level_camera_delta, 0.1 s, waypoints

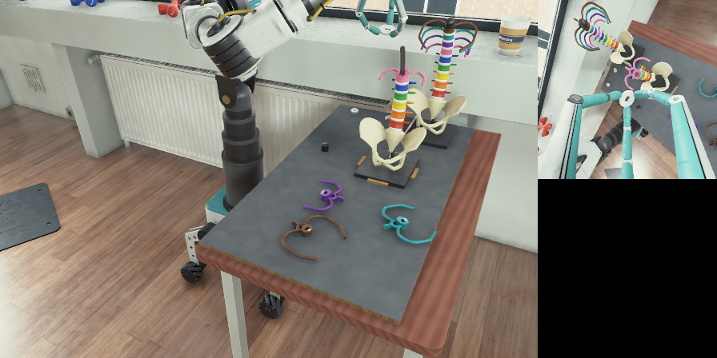R 275 278 1061, 25 83 50, -45 56 -70, 27, tips 0 -19 199, 18 10 200, -18 10 200. Base. Camera 1451, -2 55 83, 100 4 0

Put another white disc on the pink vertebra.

R503502499500500500485t500502500i497498499m503498499 B500500500
